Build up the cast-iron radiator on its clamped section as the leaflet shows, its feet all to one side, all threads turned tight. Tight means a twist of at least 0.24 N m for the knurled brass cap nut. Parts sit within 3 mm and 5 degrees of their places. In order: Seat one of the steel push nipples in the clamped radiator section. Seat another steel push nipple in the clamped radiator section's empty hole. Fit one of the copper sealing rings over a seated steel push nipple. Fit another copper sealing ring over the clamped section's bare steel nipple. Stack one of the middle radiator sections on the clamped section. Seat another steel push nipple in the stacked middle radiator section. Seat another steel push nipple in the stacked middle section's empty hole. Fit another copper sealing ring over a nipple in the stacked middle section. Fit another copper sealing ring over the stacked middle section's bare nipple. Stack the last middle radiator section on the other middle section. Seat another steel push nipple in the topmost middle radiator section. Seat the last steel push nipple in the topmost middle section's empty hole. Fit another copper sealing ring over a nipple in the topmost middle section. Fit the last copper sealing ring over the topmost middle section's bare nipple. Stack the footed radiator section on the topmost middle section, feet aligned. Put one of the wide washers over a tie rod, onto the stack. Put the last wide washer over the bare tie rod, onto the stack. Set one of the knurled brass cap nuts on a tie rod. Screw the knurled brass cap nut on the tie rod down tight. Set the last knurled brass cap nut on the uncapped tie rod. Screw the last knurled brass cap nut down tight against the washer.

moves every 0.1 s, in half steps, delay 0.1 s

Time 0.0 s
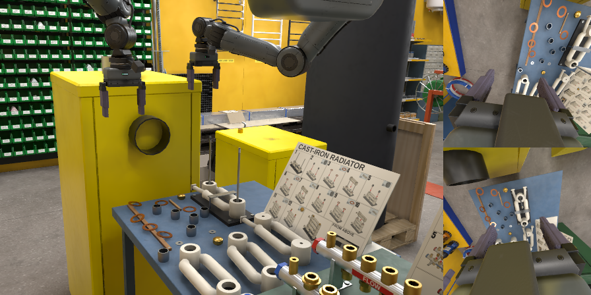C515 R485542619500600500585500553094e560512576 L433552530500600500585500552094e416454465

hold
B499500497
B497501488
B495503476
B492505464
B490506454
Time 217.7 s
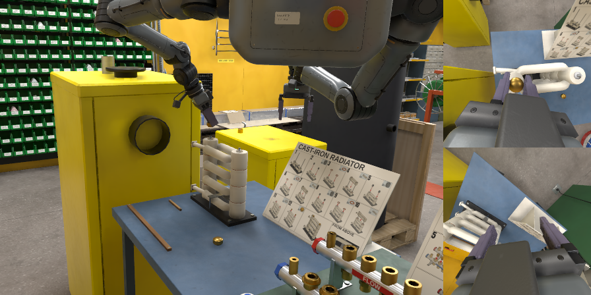C515 R571568613500600500598500482094e598539531 L496576617548587514529500404031e422484552

L498530501
L498522501
L499518498
L500512500
L500512500
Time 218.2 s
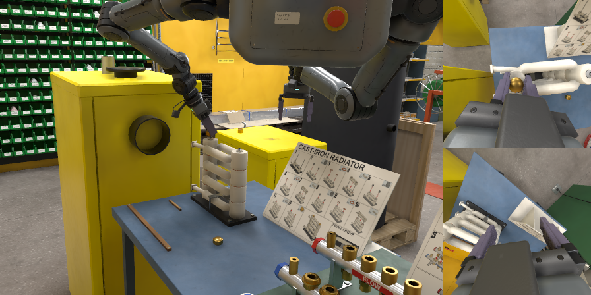C515 R571568613500600500598500482094e598539531 L495584617549586514528500404031e424487553

hold
L500512500
hold
hold
L502498499
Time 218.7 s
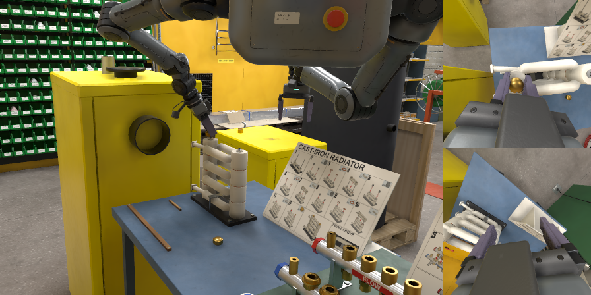C515 R571568613500600500598500482094e598539531 L495584617549586514528500404031e424487553

L502486499
L502472499
L498466501
L501468502e496482499
L500474500
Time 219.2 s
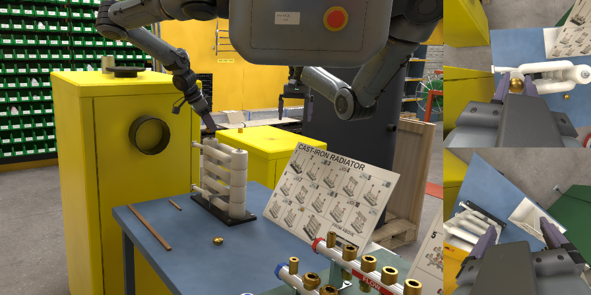C515 R571568613500600500598500482094e598539531 L495579617548586515528500404031e423486552

L500484500
hold
hold
hold
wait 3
L500508500498500507500
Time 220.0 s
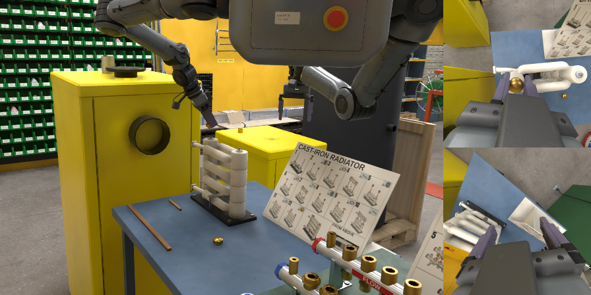C515 R571568613500600500598500482094e598539531 L495576617548586514528500404031e422483552

L500516500497500511500
L502518501497500513500
L500518500497500513500
L500524500497500511500
L500528500498498509500
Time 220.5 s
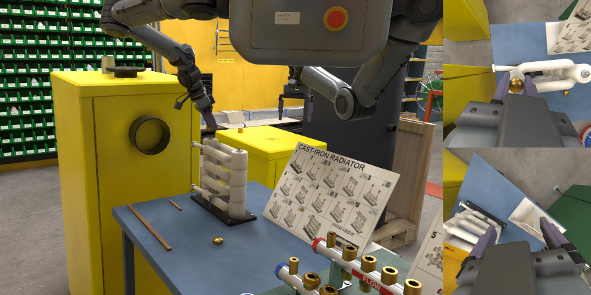C515 R571568613500600500598500482094e598539531 L495580617540591512528501404031e425484556

L500524500
L500518500
L500512500
L500508500
hold
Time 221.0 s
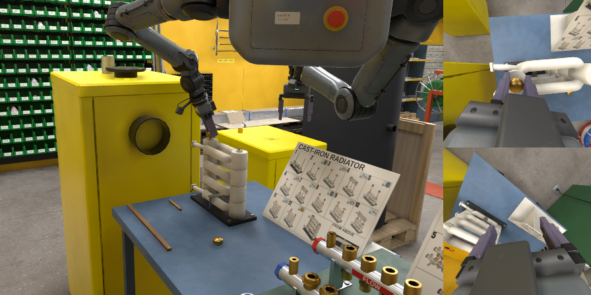C515 R571568613500600500598500482094e598539531 L496586617537592512529501404031e428487558

hold
L500502500500500500515
hold
hold
L500502500
hold
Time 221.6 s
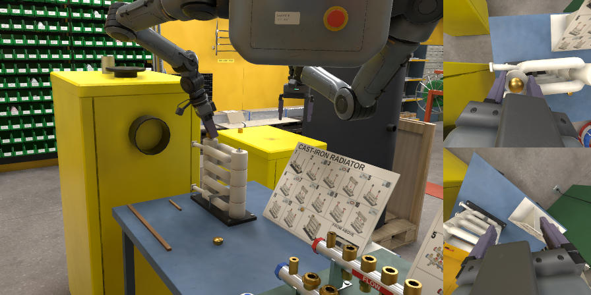C515 R571568613500600500598500482094e598539531 L496586617536592512529501404046e428487558

hold
L498502499498500507500
L495504497493500519500
L494502500492500529500
L492500500489500534500
L491502496489500534500
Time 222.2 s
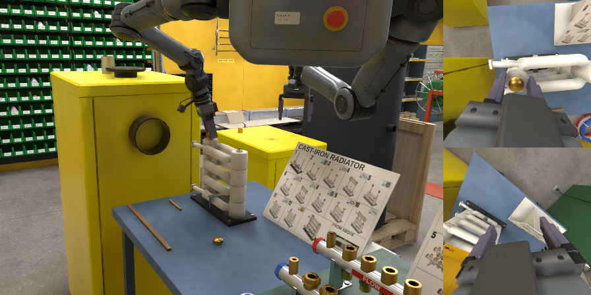C515 R571568613500600500598500482094e598539531 L495587617525597508529501404046e432486562

L493502496489500534500e559490548
L493502498490500525500
L496500501497500511500
L498500499499500504500
hold
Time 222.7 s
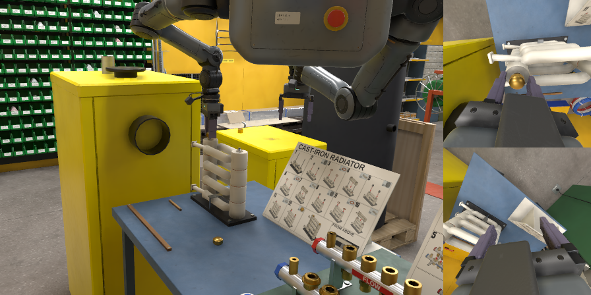C515 R571568613500600500598500482094e598539531 L493587617501600500529500404046e444485572

hold
L501500502500482500496
L501500502500458500500
L500500500500436500500
L500498500500420500500
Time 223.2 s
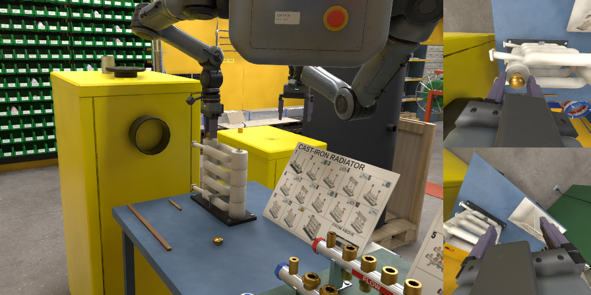C515 R571568613500600500598500482094e598539531 L493587617500600500543500410046e444486572

L500500500500414500500
L501500502500412500500e499508498
L500500500500412500500
L500498500500412500500
L500500500500412500500
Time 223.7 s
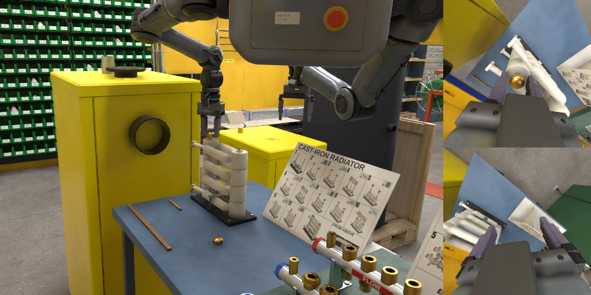C515 R571568613500600500598500482094e598539531 L493587617500600500595500469042e443489571

L500500500500414500460
L502500499500430500460e499504498
L500500500500450500460
L501500502500474500500
L502500499499492498469
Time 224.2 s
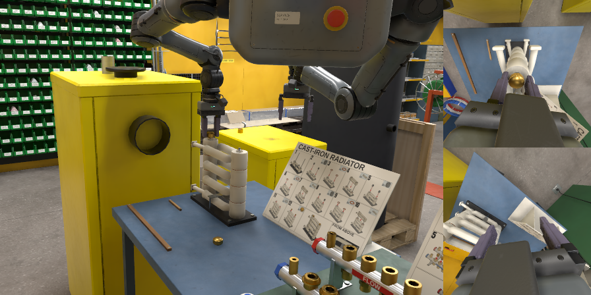C515 R571568613500600500598500482094e598539531 L493587617499600500592500538031e443492570

hold
hold
hold
hold
L502500499500524500500
L502500499500550500500
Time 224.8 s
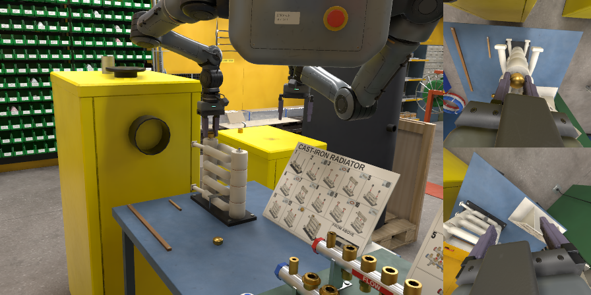C515 R571568613500600500598500482094e598539531 L493587617500600500592500539030e443492570

L502500499500574500500
L502502499500592500500
L502502499500600500500e502482506
L500502500500602500500
L500502500500602500500
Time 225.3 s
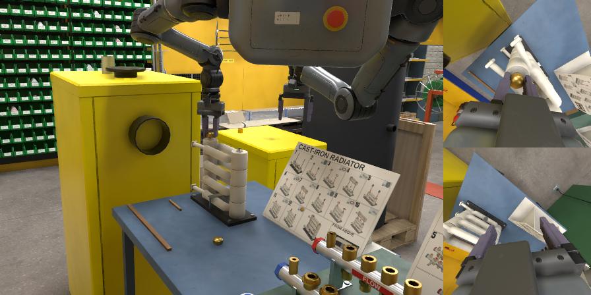C515 R571568613500600500598500482094e598539531 L493587617500600500592500461030e444489571

L500502500500602500500
L500502500500602500500e501480504
L500502500500602500500
L500502500500602500500
L501502502500602500500
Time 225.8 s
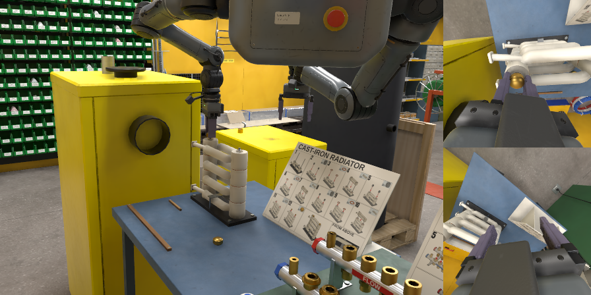C515 R571568613500600500598500482094e598539531 L493587616500600500519500402030e444485572

L501502502500602500500
L501502502500602500500e503480503
L501502502500602500500
L501502502500602500500
L501502502500602500500e508480506
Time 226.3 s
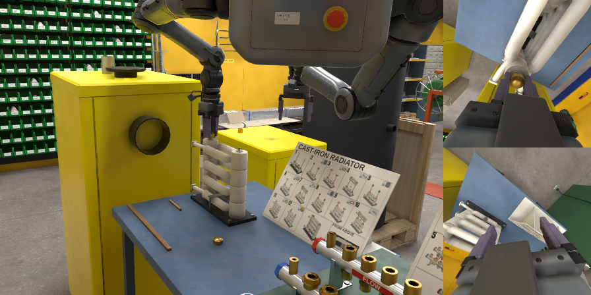C515 R571568613500600500598500482094e598539531 L493587616500600500429500430030e446480574

L501502502500604500500
L501502502500604500500
L501502502500602500500
L501502502500602500500e513478509
L502502501500602500500
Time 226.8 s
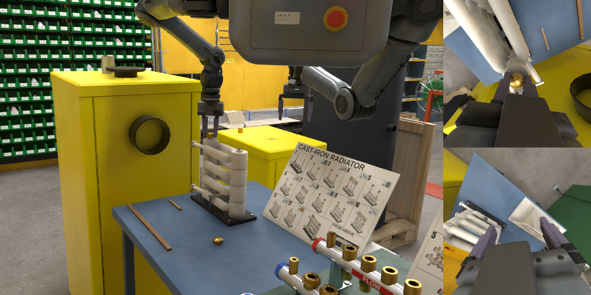C515 R571568613500600500598500482094e598539531 L493587616500600500402500521030e447476575

Re500500500 L502502501500602500500e502496501
L502502501499602498500
Re500498500 L502502501499602498500e500502500
L502502501502602499500
L502502501502602499500e499504498
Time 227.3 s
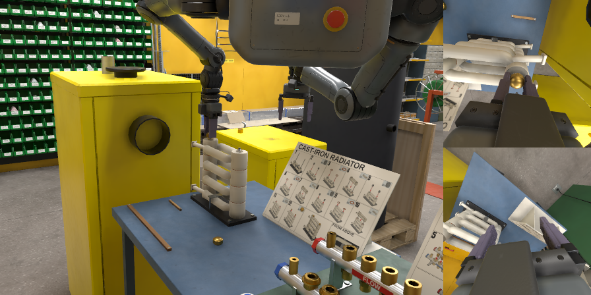C515 R571568613500600500598500482094e598539531 L492587616500600500463500593030e449473576

L502502501500602500500
L502502501500602500500
L502502501500600500512
L502502501500582500500
L502502501499554498500
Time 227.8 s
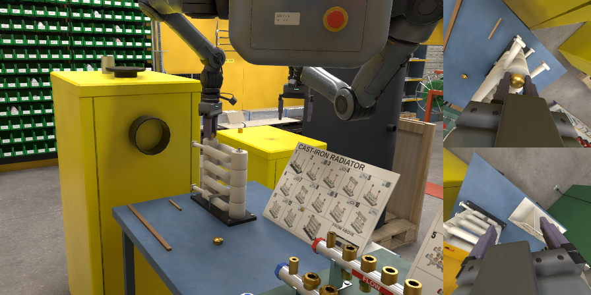C515 R571568613500600500598500482094e598539531 L492587617500600500554500584030e450471577

L502502499500508500500
L502500499500464500500
L500500500500430500500
L498500501500408500500
L500500500500398500500
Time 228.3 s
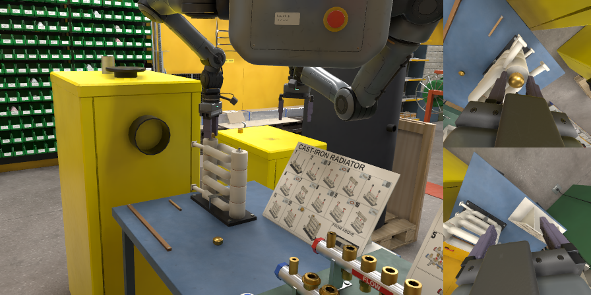C515 R571568613500600500598500482094e598539531 L493587617500600500534500594042e450471577

L500500500500398500500
L500500500500398500500
L498500501500396500500e492512494
L500500500500398500500
L501500502500398500500
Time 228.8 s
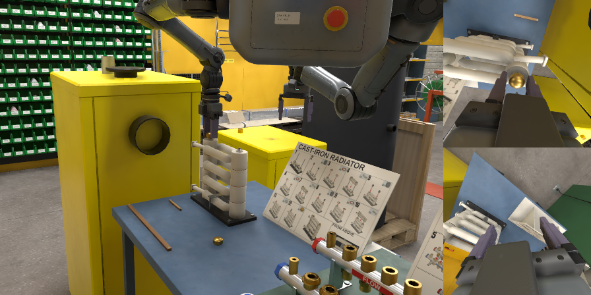C515 R571568613500600500598500482094e598539531 L493587617500600500440500580042e447477575

L499502498500398500500
L499500498500398500500
L500500500500398500500
L500500500500398500500
L500500500500398500500e497512497
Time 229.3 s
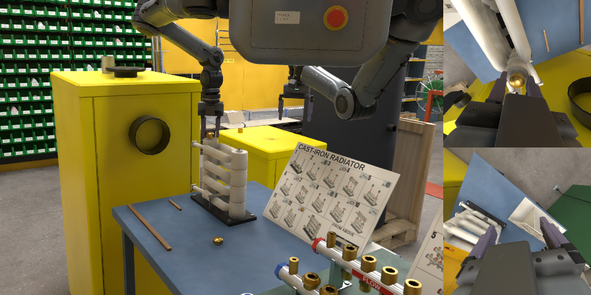C515 R571568613500600500598500482094e598539531 L493587617500600500400500494042e445482573

L500500500499398498500
L501500502499398498500
L500500500498398501500
L500500500498398501500
L500500500500398500500e499508498
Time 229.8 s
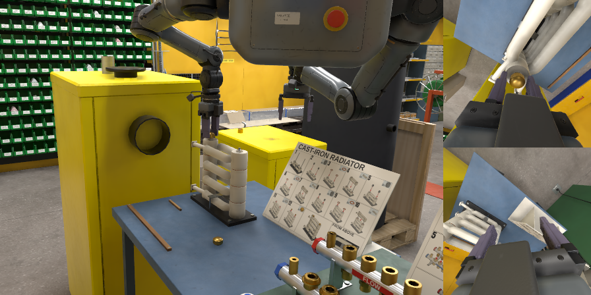C515 R571568613500600500598500482094e598539531 L493587617500600500449500414042e444487572

L500500500500398500500
L500500500500398500500
L500502500500398500500
L500500500500398500500
L500500500500398500500
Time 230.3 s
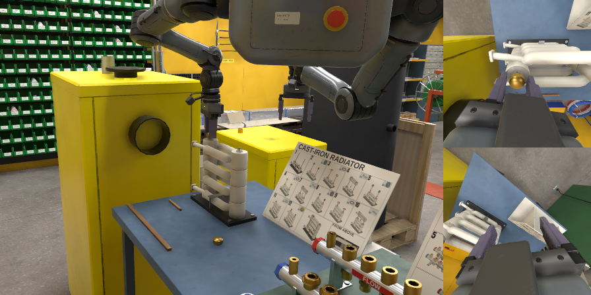C515 R571568613500600500598500482094e598539531 L493587617500600501544501410042e443491570

L500500500498398499500
L500500500499398498500e501498502
L500500500500398500500
L500500500500398500500e500500500
L501502498498402501460
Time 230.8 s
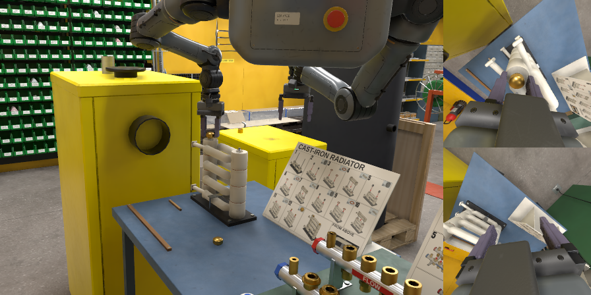C515 R571568613500600500598500482094e598539531 L493587617500600500599500486042e443493569

L501498502500420500460
L500500500500442500460
L500500500500470500500
L500500500
hold
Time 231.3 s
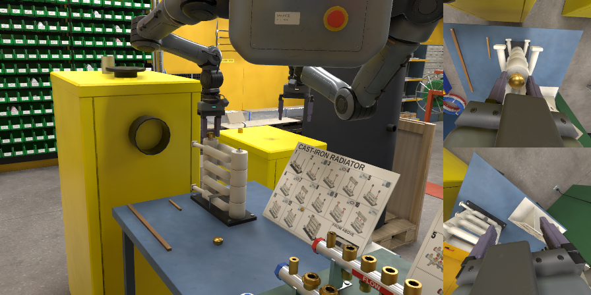C515 R571568613500600500598500482094e598539531 L493587617500600500591500540038e443495569

L500500500500500500468
hold
hold
L501500502499520498500
L501500502499546498500
L501500502500572500500
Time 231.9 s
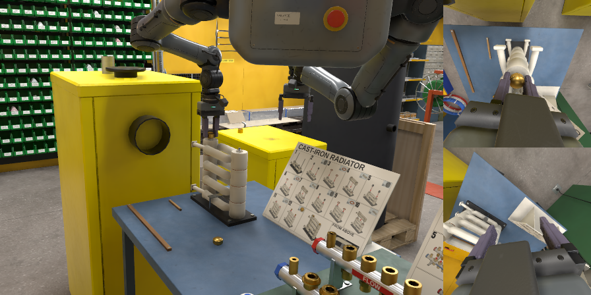C515 R571568613500600500598500482094e598539531 L493587616500600500594500535031e443494569

L502500501502592499500
L502500501501600498500e499482504
L501500502500602500500
L501500502502602499500
L501500502501602498500
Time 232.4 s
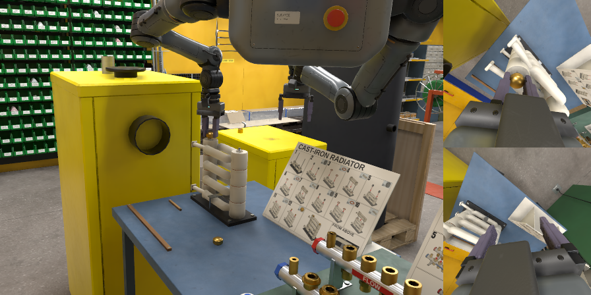C515 R571568613500600500598500482094e598539531 L493587616500600500588500453031e443491570

L501500502500602500500
L501500502500602500500e504484507
L501500502501602498500
L501500502502604499500
L501500502502602499500e504480507
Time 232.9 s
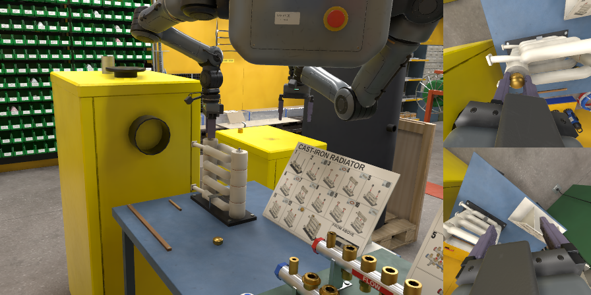C515 R571568613500600500598500482094e598539531 L493587616500600500510500400031e444487571

L501500502502602499500
L501500502502602499500
L501500502502602499500
L501500502502602499500
L501500502502604499500e506480507
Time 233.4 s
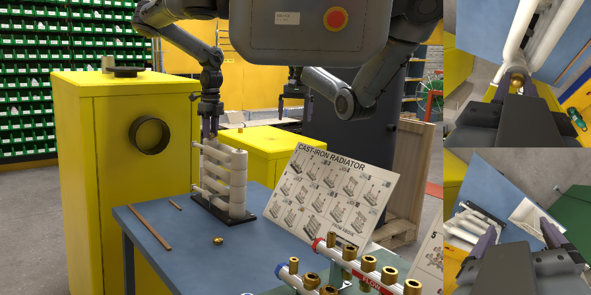C515 R571568613500600500598500482094e598539531 L493587616500600499423500437031e445483573

L502500501501604498500
L502500501501602498500
L502500501501602498500
L502500501501602498500e505478505
L502500501501602498500
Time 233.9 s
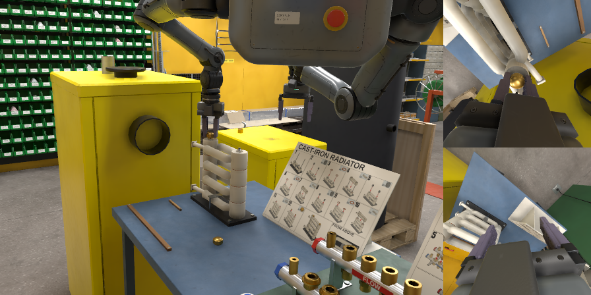C515 R571568613500600500598500482094e598539531 L493587616500600499405500530031e447478575

L502500501501602498500
L502500501501602498500
L502500501499602498500e505492503
L502500501499602498500
Re500498500 L502500501499602498500e500500500
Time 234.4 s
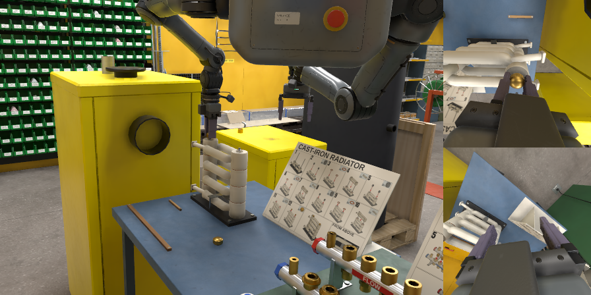C515 R571568613500600500598500482094e598539531 L493587616500600500472500596031e449474576

L502500501499602498500
L502500501499598498512
L502500501502582499500
L502500501502554499500
L502500501499508498500
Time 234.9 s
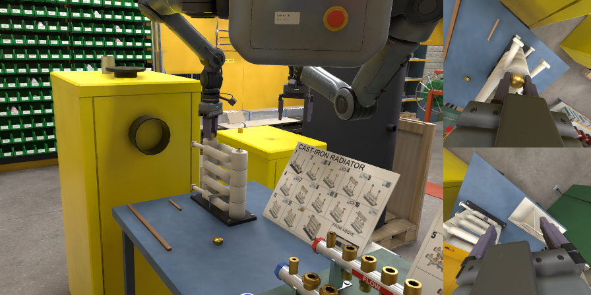C515 R571568613500600500598500482094e598539531 L493587617500600500559500581031e450471577

L500500500500464500500
L498500499500430500500
L499500498498408501500
L499502498498398501500
L500502500500398500500
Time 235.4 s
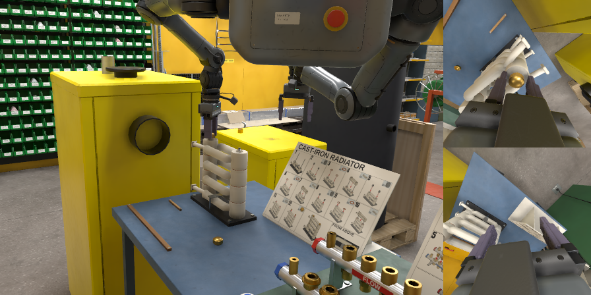C515 R571568613500600500598500482094e598539531 L493587617500600500524500597043e449474576

L498500501500398500500
L500500500500398500500
L500500500500398500500
L500500500498398501500e497512497
L500500500498398501500
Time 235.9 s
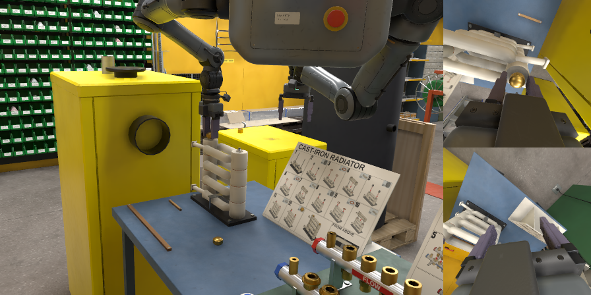C515 R571568613500600500598500482094e598539531 L493587617501600500432500573043e446480574

L502500499500398500500
L500500500500398500500
L500500500498398501500
L498500501498398501500
L500500500500398500500e497512497
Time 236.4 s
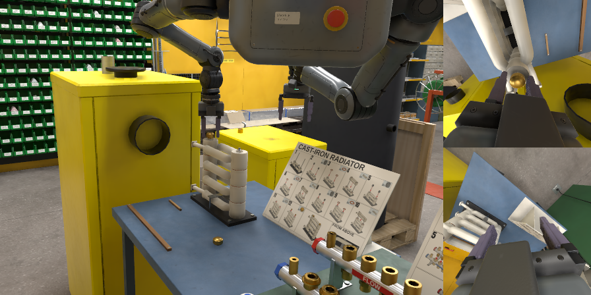C515 R571568613500600500598500482094e598539531 L493587617501600500401501484043e444484572

L500500500500398500500
L501500502500398500500
L500502500498398501500
L500500500498398501500
L500500500498398501500
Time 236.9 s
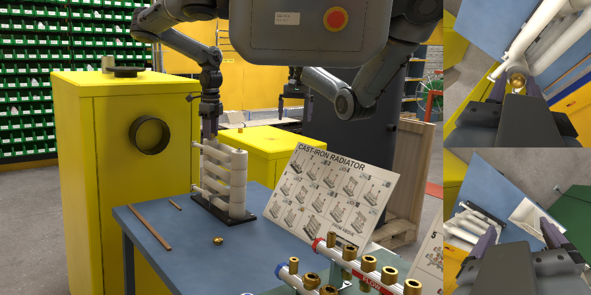C515 R571568613500600500598500482094e598539531 L493587617501600500459500409043e443489571

L499500498498398501500e499508496
L500500500500398500500
L500500500500398500500
L500500500498398501500
L500500500498398501500e502502501
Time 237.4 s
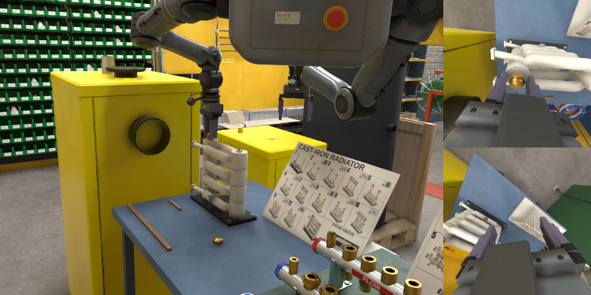C515 R571568613500600500598500482094e598539531 L493587617501600500553500415043e443493569

L500500500500398500500e501494504
L500500500500398500500
L500500500500398500500
L500500500498402501460
L500500500498420501460
